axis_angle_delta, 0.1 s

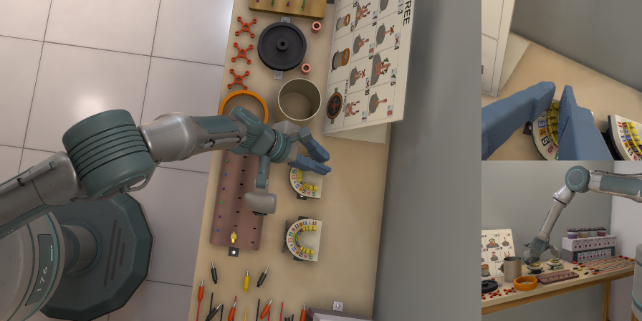R 743 307 67, 80 -13 -58, -2 -98 19, 11. Base. Camera 559 135 1301, 0 13 -99, 99 13 1

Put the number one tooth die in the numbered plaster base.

position: -0.1 0.0 -0.2; rotation: -0.19 0.96 0.19 0.1; gripper: 0.9
base: 0.0 0.0 0.0
